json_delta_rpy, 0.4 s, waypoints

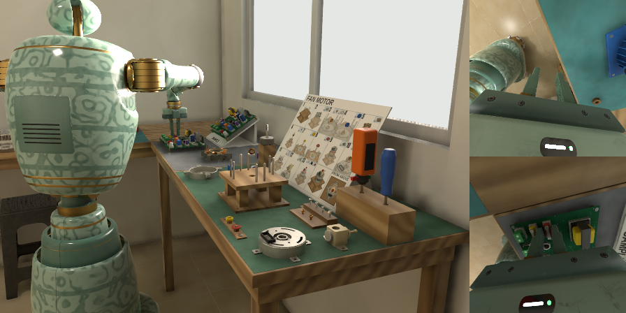R 637 -146 42, 0 0 -100, 49 -87 0, 17. L 434 254 96, 0 0 -100, 99 -17 0, 32. Base. Camera -1163 -739 389, 96 16 -24, 17 -99 -1

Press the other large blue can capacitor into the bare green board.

{"right": {"position": {"x": -4.5, "y": -3.3, "z": 7.4}, "rotation": {"roll": 0.0, "pitch": 0.1, "yaw": -0.5}}, "left": {"position": {"x": 0.0, "y": 0.0, "z": -0.6}}}
